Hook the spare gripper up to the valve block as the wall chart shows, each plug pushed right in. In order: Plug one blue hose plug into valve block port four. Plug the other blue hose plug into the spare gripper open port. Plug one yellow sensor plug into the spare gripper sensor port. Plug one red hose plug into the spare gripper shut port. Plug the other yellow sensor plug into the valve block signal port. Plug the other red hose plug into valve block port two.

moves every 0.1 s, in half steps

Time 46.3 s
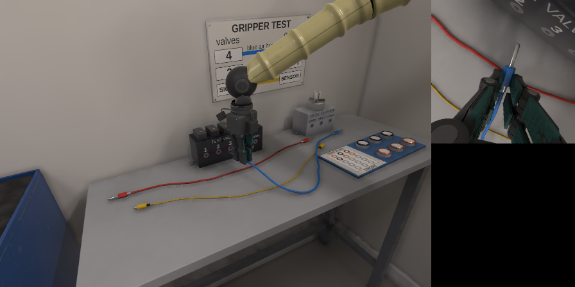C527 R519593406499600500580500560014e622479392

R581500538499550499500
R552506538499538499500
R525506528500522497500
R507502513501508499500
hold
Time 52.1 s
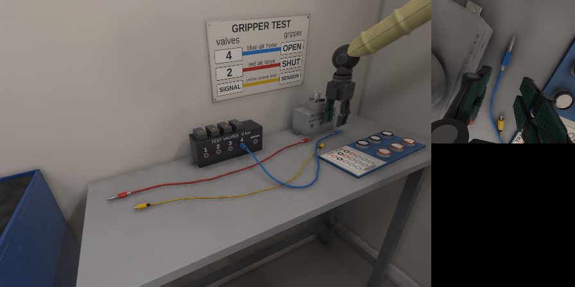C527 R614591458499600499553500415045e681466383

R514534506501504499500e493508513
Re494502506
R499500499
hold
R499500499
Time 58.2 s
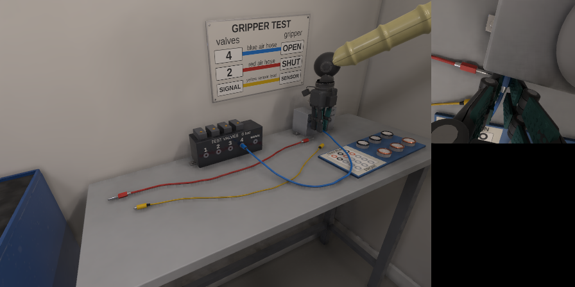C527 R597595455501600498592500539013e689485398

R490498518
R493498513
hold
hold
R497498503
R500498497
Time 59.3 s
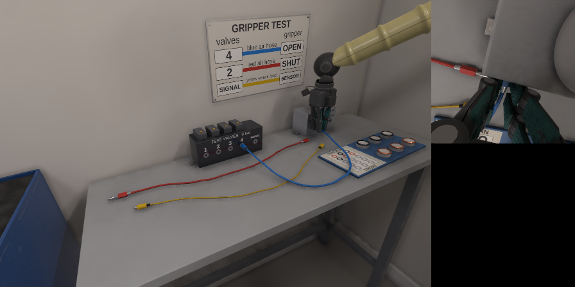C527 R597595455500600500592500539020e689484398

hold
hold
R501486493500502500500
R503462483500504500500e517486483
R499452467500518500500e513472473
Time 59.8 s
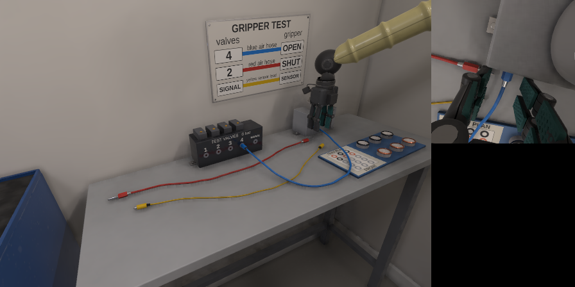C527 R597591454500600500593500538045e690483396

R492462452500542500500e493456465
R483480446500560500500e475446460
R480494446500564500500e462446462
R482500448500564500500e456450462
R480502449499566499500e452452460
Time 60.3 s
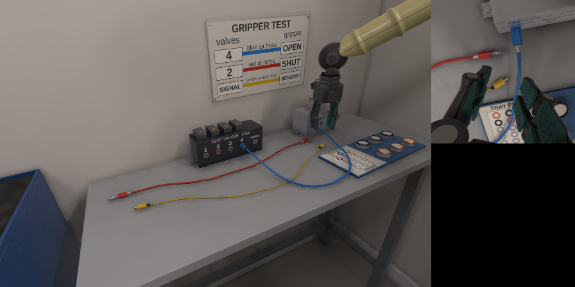C527 R594586440500600500599500487045e684469385

R482512453499566499500e446456463
R485524462500564500500e442462470
R492536475500558500500
R496542484499546501500
R497532494499530501500
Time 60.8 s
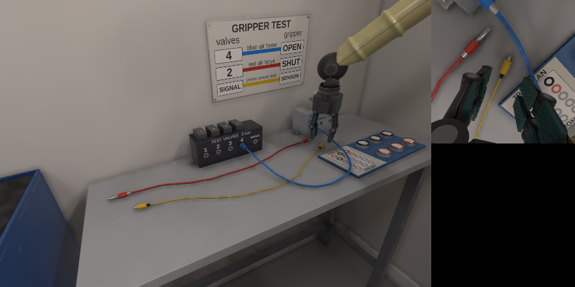C527 R591593432500600500577500437045e668461379

R499514499500514500500
hold
hold
hold
R499520504500498500481
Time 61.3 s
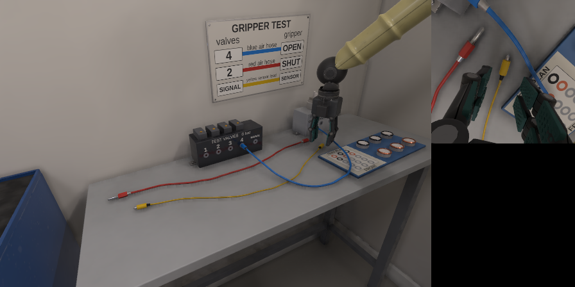C527 R591595432500600500573500432045e666460378

R497538508e489520525
R496540507
R499530501
R500516497
R500510497
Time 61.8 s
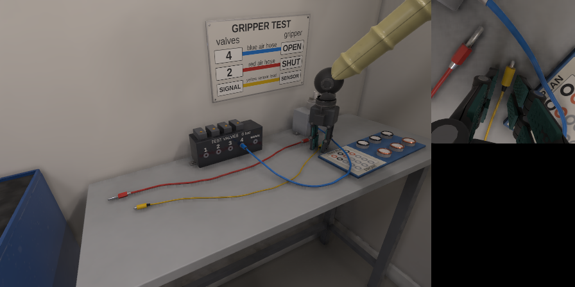C527 R590604433501600500574500433026e662464383

hold
hold
hold
R500502500500500500475
hold
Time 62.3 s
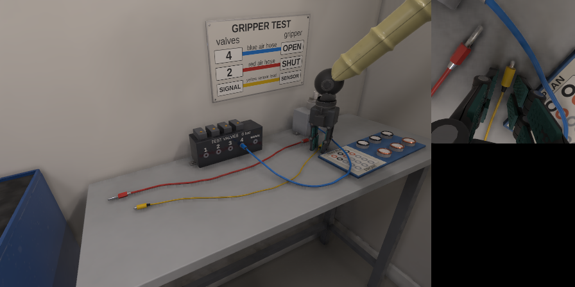C527 R590604433500600500574500433022e662464383

hold
hold
R500496500
R500472500500492500500
R503444500500480500500e544492487
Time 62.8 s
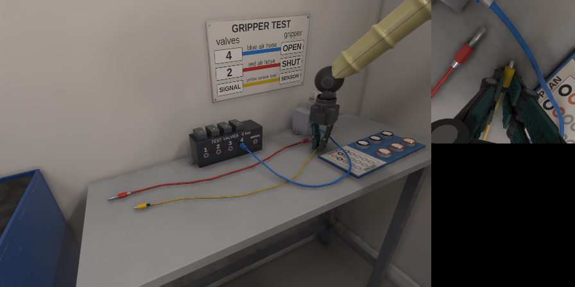C527 R590601433500600500577500436012e664463382

R520428506500464500500e574498489
R541430518500450500500e595510496
R566456533500442500500e610530509
R585484543500436500500e616548517
R595498547499432499500e616558517
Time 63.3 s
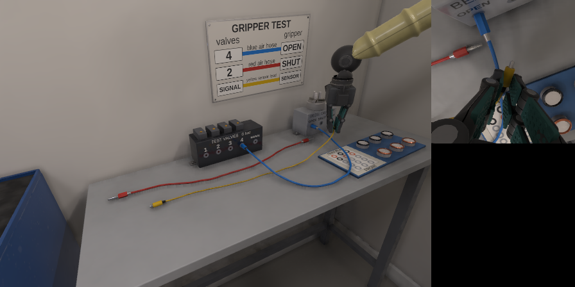C527 R606589440499600500598501482012e690469382

R596500545500432497500e609560513
R586502541501438499500e578540502
R575504538501446499500e509482477
R558510535500454497500e459450470
R531522531503464497500e459472493
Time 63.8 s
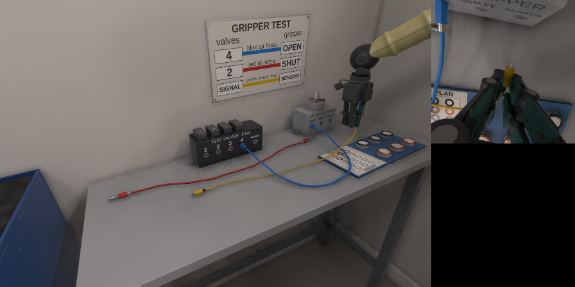C527 R626591451500600499595501532012e703472381

R513526521503478497500e483504511
R506516511501490499500e497510511
R506506506e501504504
hold
hold
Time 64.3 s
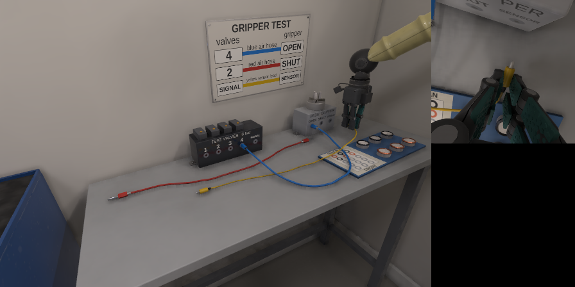C527 R628594454500600500592500539012e701473382

hold
hold
R500500500
R497498500
hold
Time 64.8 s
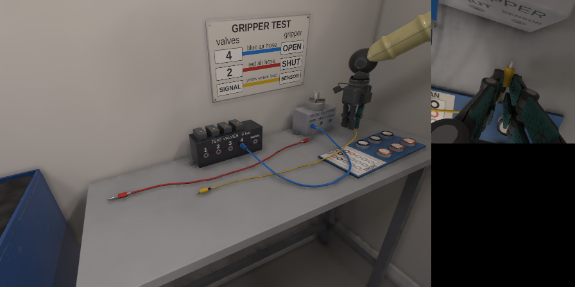C527 R627593454500600500592500539012e701473382

hold
hold
R490502513497500500500
R479502527
R473504532496500499500
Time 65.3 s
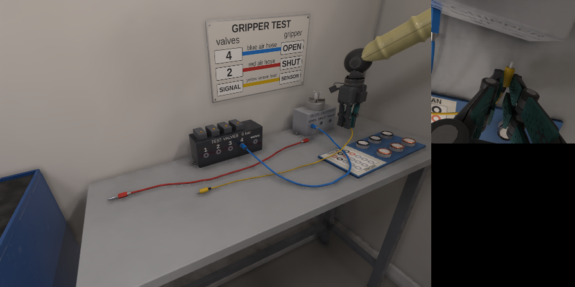C527 R624594457501600498592500539012e698474385

R476502530
R483500523
R491498517
R493498513
R493498513e497508508
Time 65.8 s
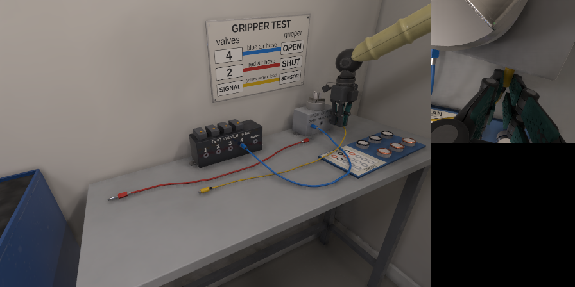C527 R621594463501600497592500539012e693476389

Re500506506
hold
hold
R496498501
R494498506
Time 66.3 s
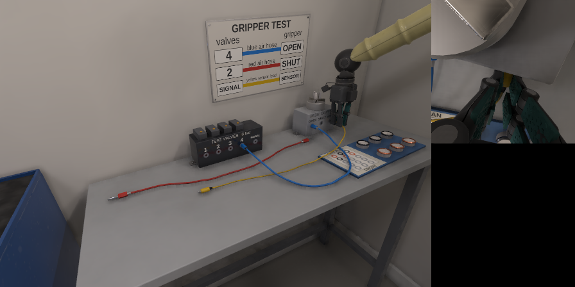C527 R621594464501600497592500539012e693477390

R493498510
R491498511
R491498514
R490498516
R490498516
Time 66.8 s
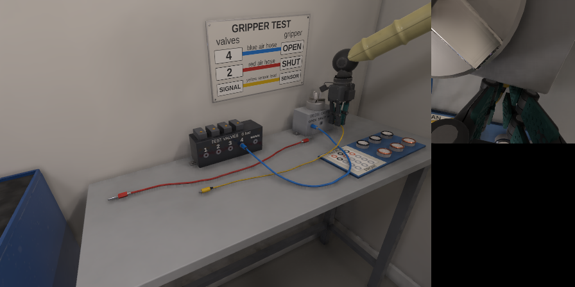C527 R620594466502600496592500539012e691478391

hold
hold
R494498503
R499498496
R499498493
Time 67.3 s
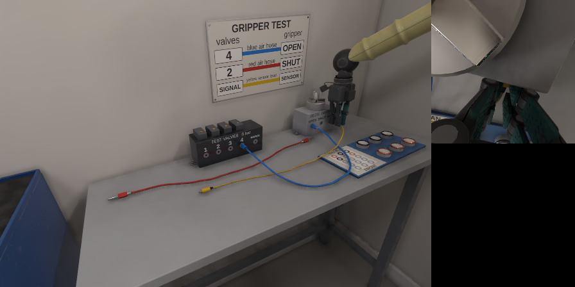C527 R620595466501600498592500539012e691478391

hold
R497496494
hold
R497496494500498500532
hold
hold
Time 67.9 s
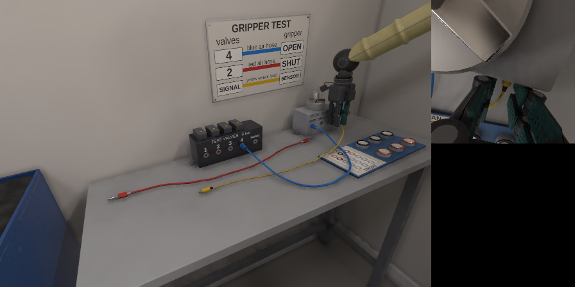C527 R620594465501600498592500539038e691477390

hold
R501496499
R501476490500502500500e513492487
R497454480501508501500e513478473
R477454466504528501500e486460466
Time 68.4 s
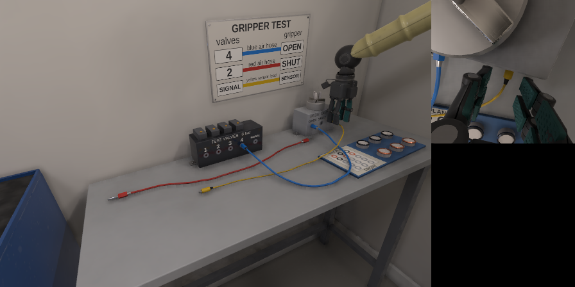C527 R620590463501600498593500537044e693475388

R453468456504550501500e452446463
R439486456501560499500e427448469
R436496459500562500500
R436502465500564500500
R434502467499564501500
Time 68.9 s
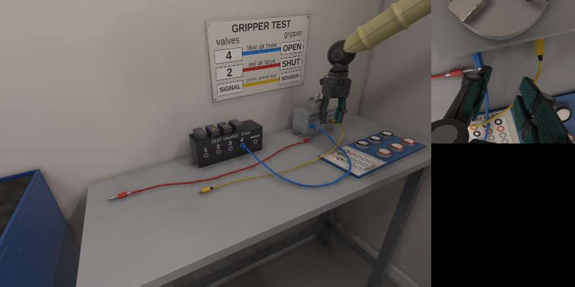C527 R605586453500600500599500484044e674462379

R429500472499564501500e408474479
R429500477500564500500e410480480
R432504483500564500500
R431508487500562500500
R438516489500562500500
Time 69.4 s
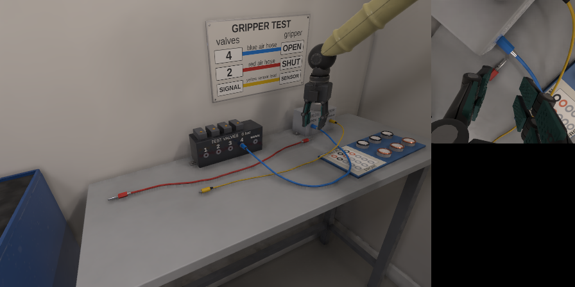C527 R587587447501600500572499431044e647456373

R446528491500560503500
R466538494500550503500
R483540497500536500500e456512504
R494524497500518500500e480508506
R499506499
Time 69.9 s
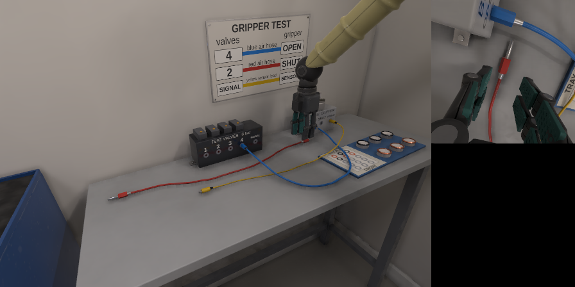C527 R578595446501600500539499408044e631458372

R501498499501500501500
hold
hold
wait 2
R500500500
R501502501
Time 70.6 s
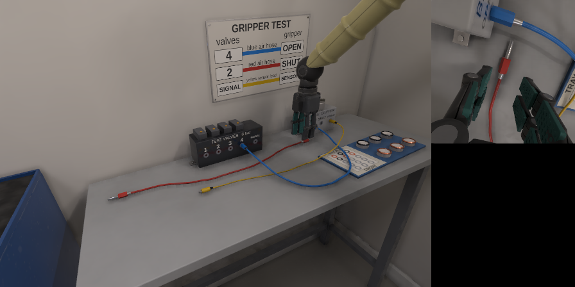C527 R578595446500600500539500408044e631458372

hold
hold
hold
R501518504500500500483
R501536510
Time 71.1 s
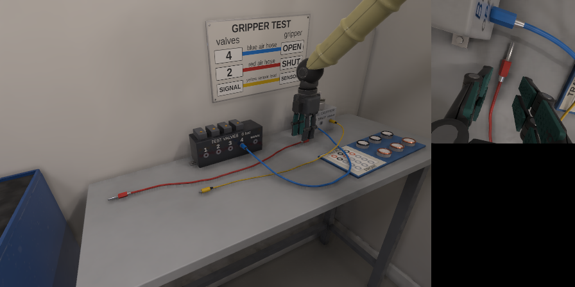C527 R579598447500600500539500408034e630459373

R500540508
R500528503500502500500
R500516497
R500510497
hold
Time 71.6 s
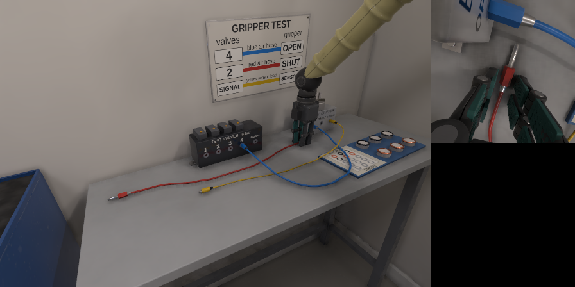C527 R579604448500600500539500408027e628462376

hold
hold
R500500500500500500474
hold
hold
hold
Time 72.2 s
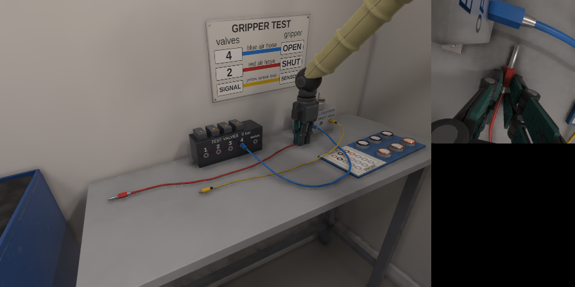C527 R579604448500600500539500408014e628463376

hold
hold
R500486497500492500500
R501462493500482500500e531484489
R507438490500470500500e551476483
R513426487500460500500e562472480
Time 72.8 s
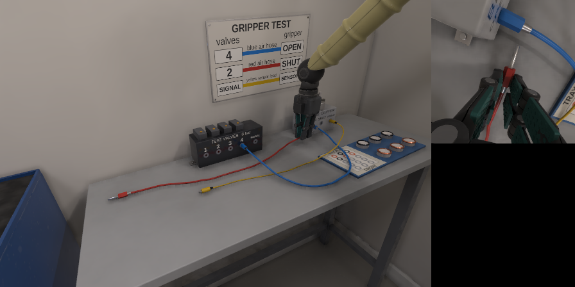C527 R580595446500600500554500416014e634459374

R524434490500450500500e575476487
R542456494500442500500e586488502
R557478500499438499500e593500511
R564492502499438499500e596508517
R566498502500438500500e598514519
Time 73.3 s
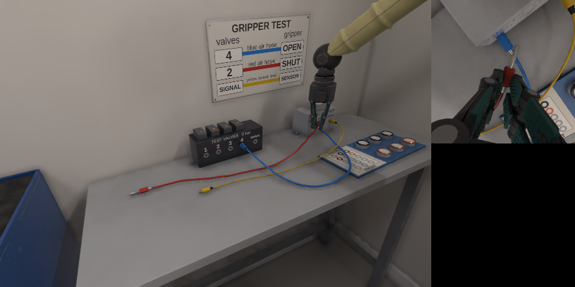C527 R593587445500600500590500457014e657457374

R566498502500438500500e596516517
R566498502501438499500e596520514
R565500503501438499500
R565506503499438499500
R561512507499436499500
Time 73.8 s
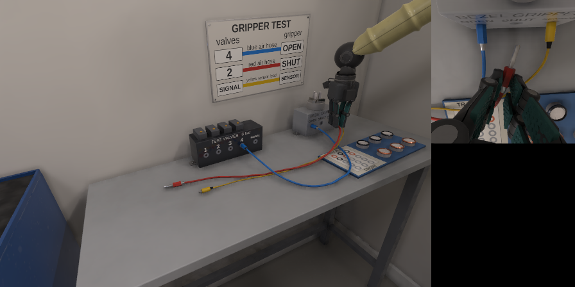C527 R611587446499600500599501514014e684463378

R545522511501446499500e566540521
R523534514501462499500
R506532511500478497500
R499516504500490500500
hold
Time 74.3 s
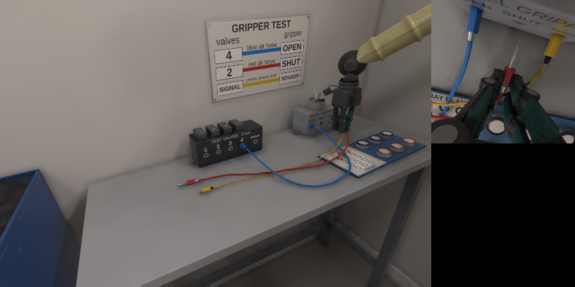C527 R616594449500600500592500539014e693471384

hold
hold
R486502511499500499500
R476504518
R479504521499500499500
